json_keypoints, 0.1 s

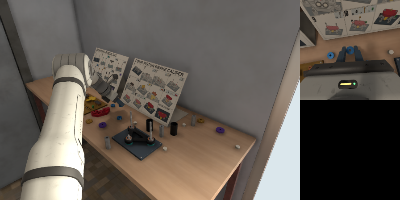R 663 504 55, 59 -11 -80, -19 -98 0, 25. Base. Camera 46 -217 571, 68 56 -47, 63 -78 -1
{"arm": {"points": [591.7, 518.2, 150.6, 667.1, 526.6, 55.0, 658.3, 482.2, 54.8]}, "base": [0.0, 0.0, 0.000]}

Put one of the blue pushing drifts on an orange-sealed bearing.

{"arm": {"points": [568.1, 478.9, 192.5, 643.2, 481.7, 96.8, 633.7, 442.5, 96.7]}, "base": [0.1, 0.0, 0.001]}
